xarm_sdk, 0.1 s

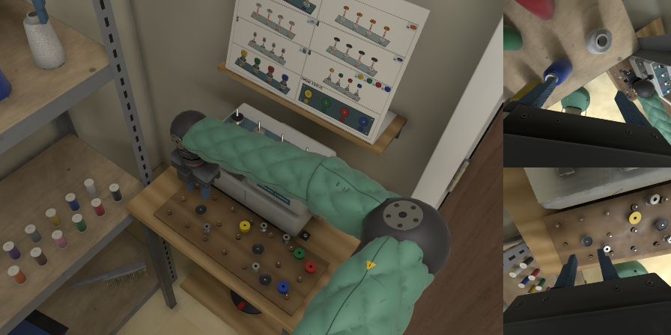R 841 -306 811, 0 0 -100, -66 -75 0, 38. L 901 -9 1260, 0 0 -100, 0 -100 0, 110. Camera 178 -373 1715, 63 -6 -78, -7 -100 2
right.set_servo_cartesian([841.2, -305.9, 811.1, -179.8, 0.2, -41.4])
right.set_gripper_position(294)
left.set_servo_cartesian([901.4, -9.2, 1260.2, -179.9, 0.0, 0.0])
left.set_gripper_position(850)

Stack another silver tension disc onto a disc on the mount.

right.set_servo_cartesian([841.8, -306.7, 772.0, -179.7, 0.1, -41.4])
left.set_servo_cartesian([901.7, -9.3, 1260.0, -180.0, 0.0, 0.0])
